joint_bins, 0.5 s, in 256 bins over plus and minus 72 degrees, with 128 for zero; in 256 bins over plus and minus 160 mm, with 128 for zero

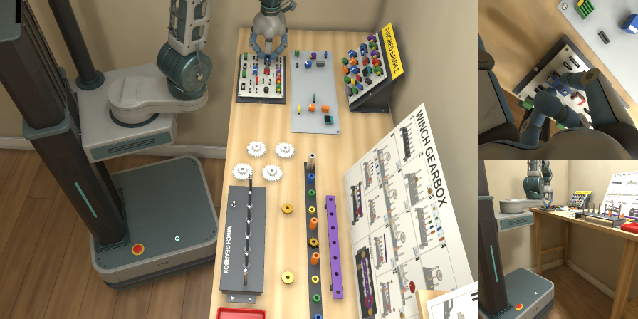R joints 16 -41 6 119 0 54 136, 509 89 848, 0 0 -100, -36 -93 0, 85, tips 0 -127 135, 18 0 158, 0 -23 105, -17 0 158. Torso joints 478. Base. Camera 114 -912 1725, 17 57 -81, 96 -29 -1

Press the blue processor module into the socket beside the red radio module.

128 128 128 128 128 127 127 135 128 128 128 128 128 128 128 128 128 128 128 128 128 128 128 128
